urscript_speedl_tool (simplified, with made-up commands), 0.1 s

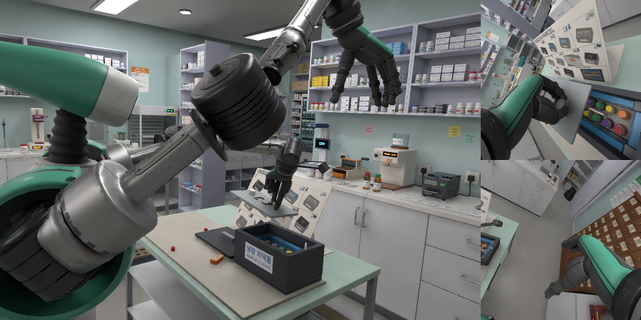R 237 -33 669, 0 100 0, 93 0 38, 96, tips 15 -12 123, 21 106 124, 4 106 125, -13 107 122, -28 104 102. L 128 291 1012, -21 98 7, -4 6 -100, 13, tips 15 -33 124, 24 -61 125, 6 -62 125, -10 -43 56, -22 -41 51. Base. Camera 523, 1 15 99, 100 -4 0

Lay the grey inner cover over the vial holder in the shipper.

right: speedl(in_tool([0.000, 0.000, 0.000, 0.00, 0.00, 0.00]), a=5)
right: rq_move(0)
right: set_thumb([0.000, 0.000, 0.000])
right: set_index([0.000, 0.000, 0.000])
right: set_middle([0.000, 0.000, 0.000])
right: set_ring([0.000, 0.000, 0.000])
right: set_little([0.000, 0.000, 0.000])
left: speedl(in_tool([0.162, 0.173, 0.062, 0.03, -0.12, 0.03]), a=5)
left: rq_move(255)
left: set_thumb([0.000, 0.000, 0.000])
left: set_index([0.000, 0.000, 0.000])
left: set_middle([0.000, 0.000, 0.000])
left: set_ring([0.000, 0.000, 0.000])
left: set_little([0.000, 0.000, 0.000])
set_base([0.000, 0.000, 0.00])
